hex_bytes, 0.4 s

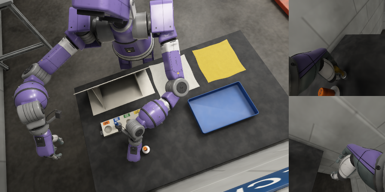R -436 769 86, 0 100 0, 3 0 -100, 20, tips 15 22 124, 15 72 126, 7 43 74, -10 40 66. L -155 1024 78, 0 100 0, 15 0 99, 5, tips 15 -31 124, 16 -59 125, 7 -43 67, -10 -41 59. Base. Camera 1092, -9 92 38, 100 10 0

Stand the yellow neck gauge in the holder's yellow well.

800800800800800800CA080080080080080080080080080080080080081C97B6D18027FF8EBFFF8008008008008008008017FF7E28007F97F2800800800
